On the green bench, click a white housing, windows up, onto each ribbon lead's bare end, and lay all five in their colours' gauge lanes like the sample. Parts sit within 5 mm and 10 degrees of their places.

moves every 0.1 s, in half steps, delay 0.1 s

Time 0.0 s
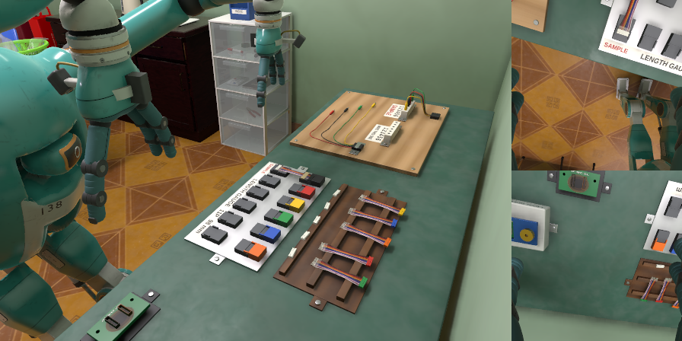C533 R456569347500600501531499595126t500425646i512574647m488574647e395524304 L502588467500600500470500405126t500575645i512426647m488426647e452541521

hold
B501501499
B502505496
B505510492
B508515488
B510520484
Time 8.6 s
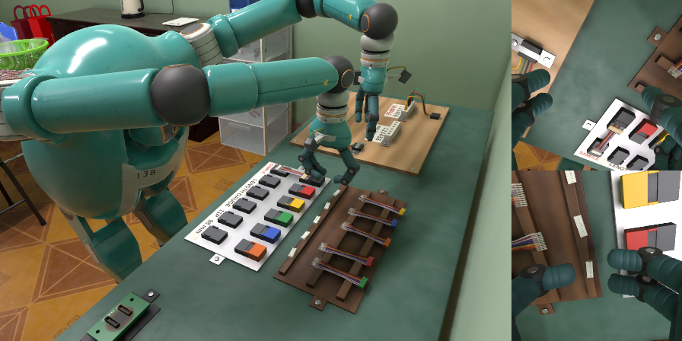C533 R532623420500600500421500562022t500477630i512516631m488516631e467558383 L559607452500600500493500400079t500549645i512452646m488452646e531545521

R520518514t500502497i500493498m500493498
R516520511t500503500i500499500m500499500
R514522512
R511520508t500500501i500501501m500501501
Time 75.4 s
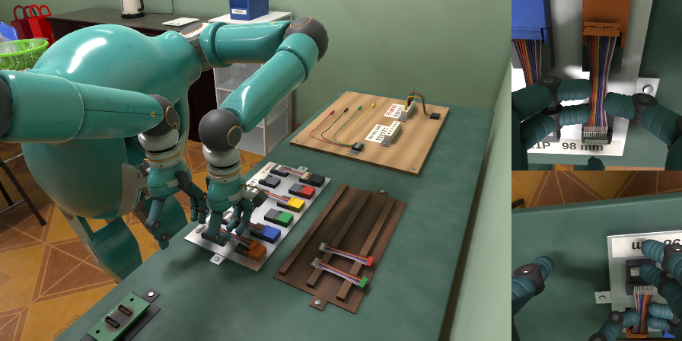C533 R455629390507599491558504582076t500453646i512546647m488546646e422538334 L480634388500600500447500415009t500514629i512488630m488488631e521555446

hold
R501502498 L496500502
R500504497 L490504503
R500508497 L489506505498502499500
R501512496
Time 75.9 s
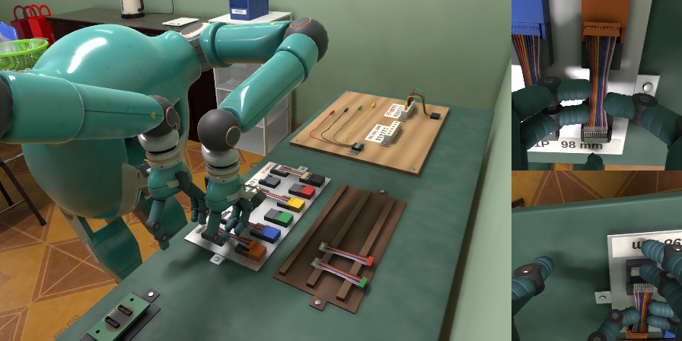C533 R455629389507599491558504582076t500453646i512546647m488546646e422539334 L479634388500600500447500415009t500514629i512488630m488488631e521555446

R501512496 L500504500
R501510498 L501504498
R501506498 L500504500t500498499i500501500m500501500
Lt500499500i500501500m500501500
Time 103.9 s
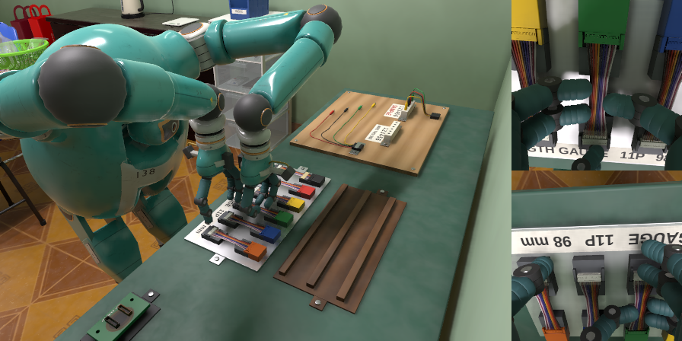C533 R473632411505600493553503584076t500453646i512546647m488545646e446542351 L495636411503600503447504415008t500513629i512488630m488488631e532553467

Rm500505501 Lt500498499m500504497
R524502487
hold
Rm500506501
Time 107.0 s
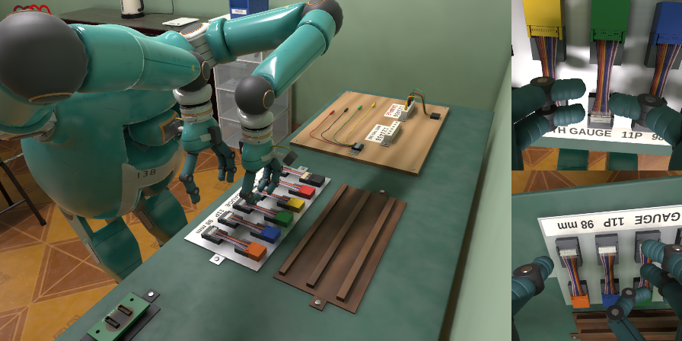C533 R469614407507599491558503582077t500453646i512546647m488547647e438532348 L496626413502600504447504415017t500518630i512484630m488483630e532549470

R488446455e438476474 L555446553e509466582
R490458466 L559450558
R495478482 L559454558
R500494493 L557456555
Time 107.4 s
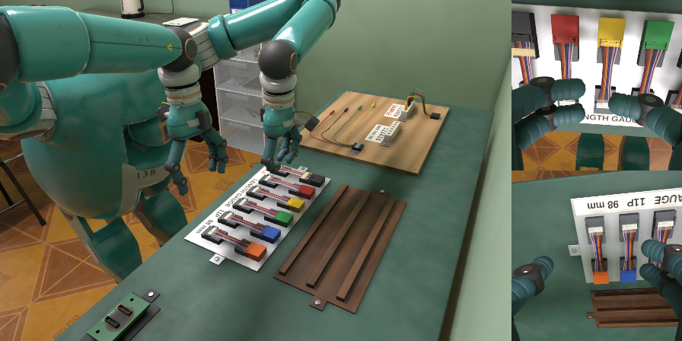C533 R466603398507599491557503582077t500453646i512546647m488546647e424527341 L508614425502600503447504415017t500518630i512483630m488483631e534542488

L550462547
L538472536
L521484519
hold
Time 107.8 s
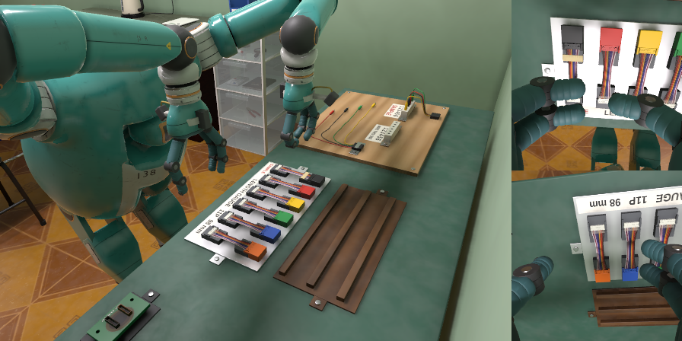C533 R466603397507599491558503582077t500453646i512546647m488546647e423527341 L518607434502600503447504415018t500518630i512483630m488483631e534541504

hold
hold
hold
hold
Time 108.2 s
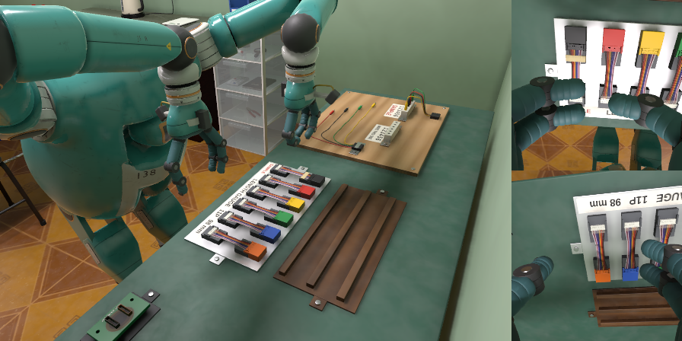C533 R466603397507599491558503582077t500453646i512546647m488546647e423527341 L518606434502600504447504415018t500518630i512483630m488483631e534541504

L500500500
hold
hold
hold
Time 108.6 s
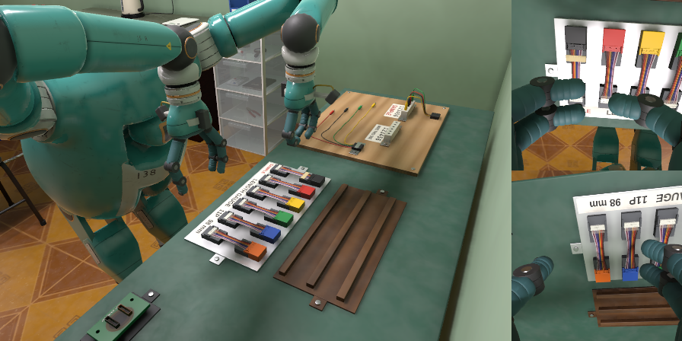C533 R466603397507599491558503582077t500453646i512546647m488546647e423527341 L518606435502600504447504415018t500518630i512483630m488483631e534541504

hold
hold
hold
hold
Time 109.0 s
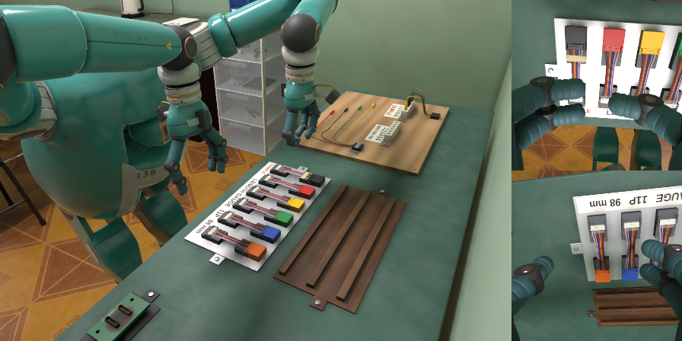C533 R466603397507599491558503582077t500453646i512546647m488546647e423527341 L518606435502600504447504415018t500518630i512483630m488483631e534541504

done
